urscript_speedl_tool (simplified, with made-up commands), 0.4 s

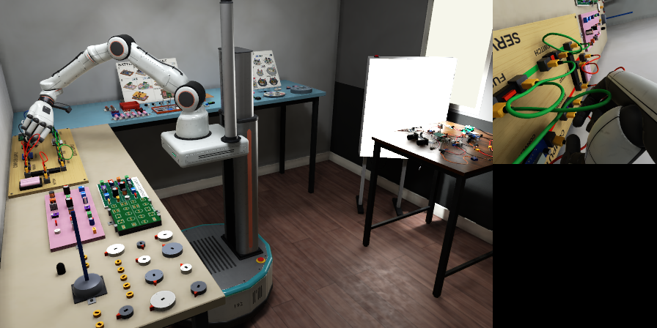R -953 585 1642, -53 77 -36, 56 0 -83, 5, tips 25 48 154, 26 86 157, 9 62 105, -14 57 94, -31 55 85. Base. Camera 1516, -1 39 92, 100 2 0

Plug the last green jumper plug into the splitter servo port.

speedl(in_tool([-0.023, -0.005, 0.075, 0.00, -0.01, -0.01]), a=5)
rq_move(247)
set_thumb([0.000, 0.000, 0.000])
set_index([0.000, 0.000, 0.000])
set_middle([0.000, 0.000, 0.000])
set_ring([0.000, 0.000, 0.000])
set_little([0.000, 0.000, 0.000])
set_base([0.000, 0.000, 0.000])
